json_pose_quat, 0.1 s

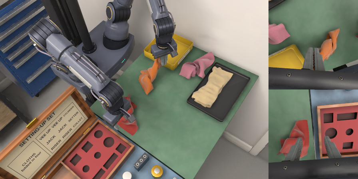R 488 -291 173, 0 0 -100, 0 -100 0, 50. L 455 72 179, -1 -1 -100, -51 -86 1, 2. Camera 889 -548 1091, -41 38 -83, 78 62 -10
{"right": {"position": [0.488, -0.291, 0.173], "rotation": [0.001, -1.000, 0.000, 0.000], "gripper": 0.050}, "left": {"position": [0.455, 0.072, 0.179], "rotation": [0.005, 0.964, -0.265, -0.002], "gripper": 0.002}}

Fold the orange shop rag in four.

{"right": {"position": [0.488, -0.291, 0.172]}, "left": {"position": [0.458, 0.066, 0.203], "rotation": [0.018, 0.976, -0.216, -0.005], "gripper": 0.000}}
